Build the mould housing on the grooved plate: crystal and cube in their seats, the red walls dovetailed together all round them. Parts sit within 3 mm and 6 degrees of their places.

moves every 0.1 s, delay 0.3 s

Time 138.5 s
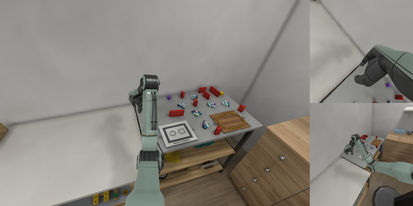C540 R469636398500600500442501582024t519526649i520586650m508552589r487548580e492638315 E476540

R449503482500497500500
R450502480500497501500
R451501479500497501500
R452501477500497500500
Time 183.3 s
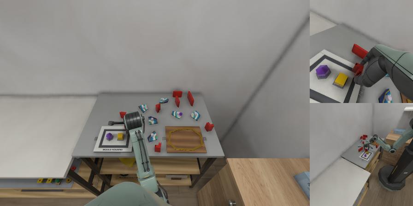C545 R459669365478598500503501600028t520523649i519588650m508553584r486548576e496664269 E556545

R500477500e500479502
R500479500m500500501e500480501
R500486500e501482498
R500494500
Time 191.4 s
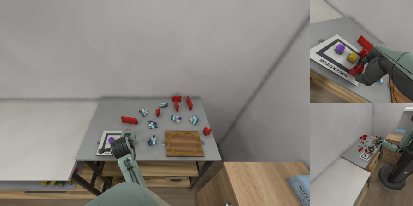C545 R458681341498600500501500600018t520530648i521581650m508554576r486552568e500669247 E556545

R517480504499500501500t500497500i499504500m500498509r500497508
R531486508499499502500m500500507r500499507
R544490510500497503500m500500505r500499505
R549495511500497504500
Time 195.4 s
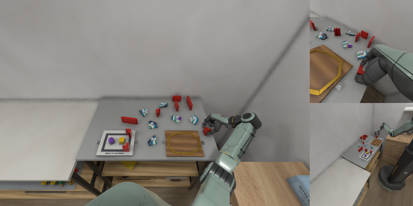C545 R583683368464593491477500597019t520528648i520582650m508552589r486549580e556642285 E556545

Rt500505499i500494498m500500498r500500499
Rt501510498i501490497m500499496r500500496
R500498500t501511497i502489497
R499486500t501512497m500500496r500500496
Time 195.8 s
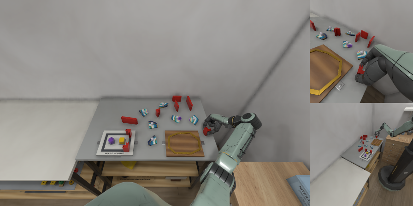C545 R583683368464593491477500597017t519529649i520578650m508552590r486549580e556642284 E556545

R496473499t501511498m500500496r500500497
R486464497m500500496r500500497
R473462495501501500500i501489497m500500496r500501497
R460470493501502499500
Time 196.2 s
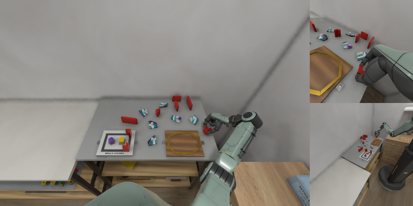C545 R583679368464593491477500597015t520531648i521577650m508552585r486549575e556642285 E556545

R452481491501502499500m500500496r500501497
R447491490501502500500
R446497490501502500500m500501497r500501497
R446500490501502500500
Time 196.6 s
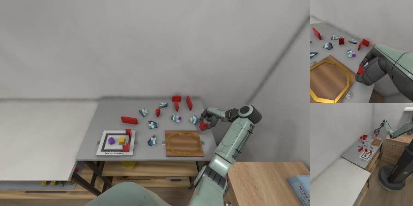C545 R570665366465594494479499598015t519530648i521577650m508552580r486550572e550647283 E556545

R446500490501502500500
R446500490501502500500m500502499r500501499
R447500490501502500500
R447500490501502500500
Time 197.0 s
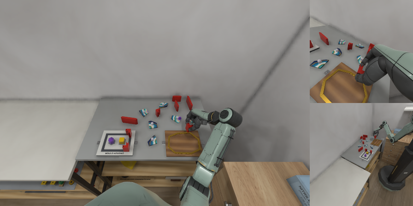C545 R546663362467594497483497598015t519530648i521577650m508553577r486551568e536657276 E556545

R446500490501502500500
R446500490501502500500
R447500490501502500500
R447500490502502499500
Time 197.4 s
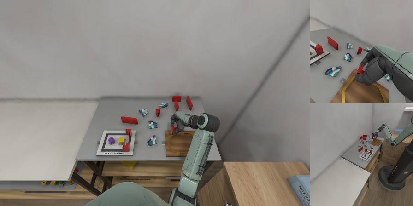C545 R522663358468595500486496599016t519530648i521577650m508554576r486552568e523663268 E556545

R447500489502502499500
R446499489502502500500
R447499490501502500500
R447500490501502500500
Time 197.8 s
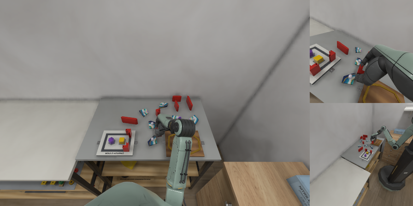C545 R499664355470595503489494599016t519530648i521577650m508554576r486552568e512667260 E556545

R447500490502502500500
R447500490502502499500
R446499490501502499500
R446500490501502500500
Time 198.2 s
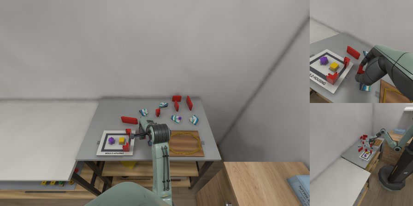C545 R475663350471596506493492599016t519530648i521577650m508554576r486552568e505668253 E556545

R447500490502502500500
R447500490502502500500
R447501490501502499500
R448507490501502499500
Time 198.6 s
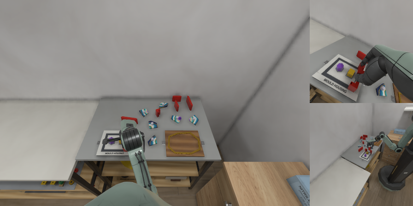C545 R451664347473596509496490599016t519530648i521577650m508554576r486552568e500668252 E556545

R451513491501502500500t502512498i501490498
R462522492501501500500
R474527495501501500500
R487525497
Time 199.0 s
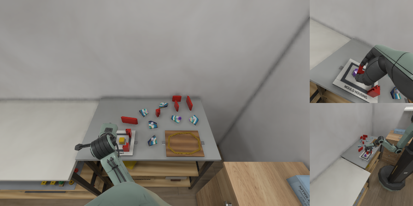C545 R428666343475596512500488599016t519530648i521577650m508554576r486552568e492667253 E556545

R497518499
R501510500
hold
hold
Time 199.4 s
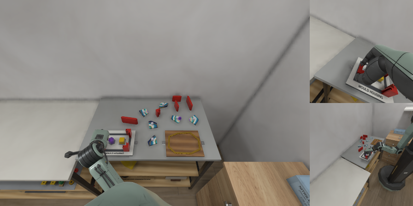C545 R418676341476596513501487599016t520531649i520578650m508554576r486552568e490667251 E556545

hold
R500502500501500499500
R500504500
R500505500501501499500
R500504500
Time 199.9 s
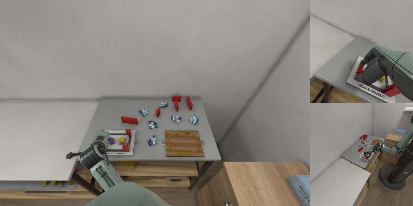C545 R418678341476596513501487599016t520531649i520578650m508554576r486552568e491668250 E556545

R498502499
R496501499
R497500498
R499500498499500501500
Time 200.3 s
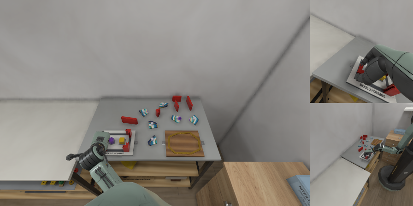C545 R418680341477596515502485599016t520531649i520578650m508554576r486552568e491668250 E556545

R504500502495500506500
R507502506490500510500t501510498i502488497
R507503506490500509500
R505503504494500506500
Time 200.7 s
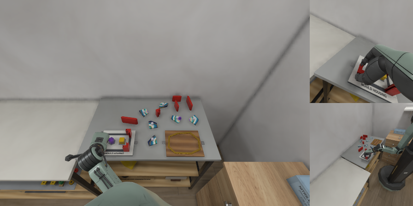C545 R417680341477596514502486599016t520532649i520578650m508554576r486552568e491668249 E556545

hold
R501501500499500501500
hold
R500500500
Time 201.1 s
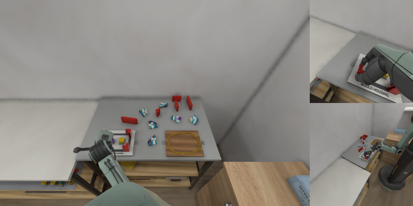C545 R419681342465593503503498600016t520531649i521578650m508554576r486552568e492668251 E556545

Rt500508498i501491498
Rt500503499i500497499
R500501500t500499500i500501500
hold
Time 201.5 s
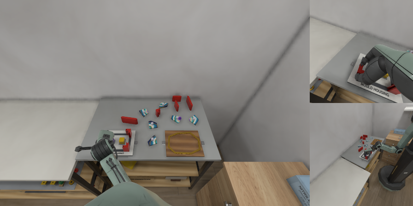C545 R419681342464593502503499600016t520531649i521578650m508554576r486552568e493668251 E556545

Rt500499500i500501500
Rt500499500i500501500
R500498500t500497500i500503500
R500488500t500494500i499508500m500499504r500499503
R501477500t500494500m500498508r500499506
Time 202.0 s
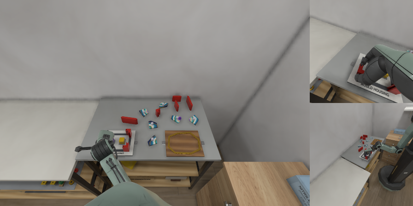C545 R419681342464593502503499600019t520529649i520580650m508555576r486552568e493668251 E556545

R505475504500499499500t499497500m500498509r500499506
R512479511500498498500m500499508r500499507
R524485521500497497500m500500506r500499506
R534491528501495495500m500500503r500498505
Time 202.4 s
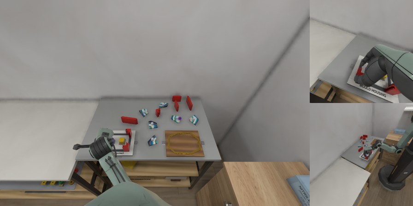C545 R420675343464593502503499600027t520524649i520587650m508553582r486550572e491667253 E556545

R539495532501494495500m499500502
R540498533501494495500
R540499534501494495500
R540499534501494494500
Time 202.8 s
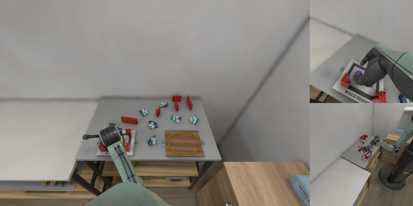C545 R432669352469595501497498600027t519524649i519588650m508552588r486549579e491666260 E556545

R541499534501495494500
R541500533501495495500
R540500533502494495500
R540499533502494494500
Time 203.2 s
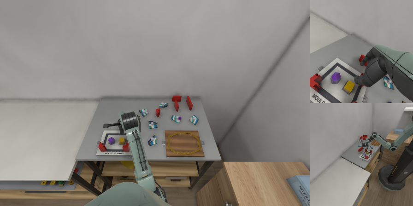C545 R450669367477597499487498599027t519524649i520588651m508552589r486548580e494663269 E556545

R540499533501495494500
R540500533501495495500
R541500533502494495500
R541500533502494495500
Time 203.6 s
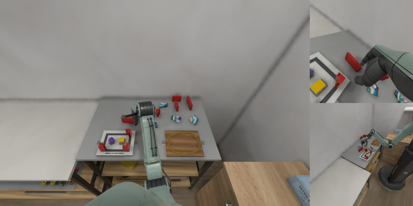C545 R469669381485599498478498597027t519524649i520588651m508552589r486548580e499659280 E556545

R540500533501495494500
R539501532501495494500
R535502529502495495500
R529504524502496496500
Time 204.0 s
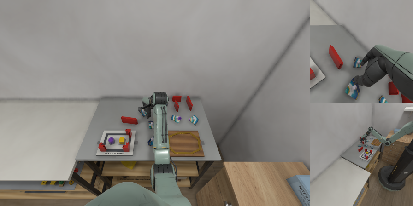C545 R487669395492600498469499595027t519524649i520588651m508552589r486548580e505653291 E556545

R519507516501497497500
R511508508
R504506503
hold
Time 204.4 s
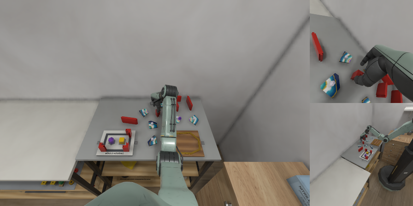C545 R502671407499600499462501592027t519524649i520588651m508552589r486548580e511645301 E556545

hold
hold
R499512500
R499524500501500500500t500502500i500496499
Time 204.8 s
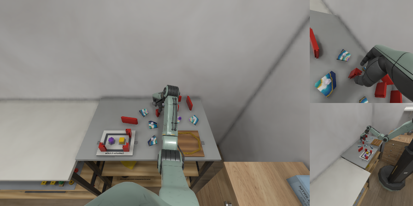C545 R504673409500600499461501592027t519524649i520588651m508552589r486548580e513644303 E556545

R499524500t500505500i500493500
R499516500t500505500i500494500
R500509500t500505500i500495500
R500504499t500504500i501494500
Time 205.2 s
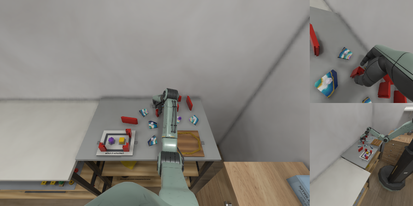C545 R504679409500600500461500592025t519525649i520587650m508552589r486548580e513646301 E556545

R500501500t500504500i501494500
Rt500504500i501494500
Rt500503499i500496499
Rt501507498i501492497m500500498r500501498
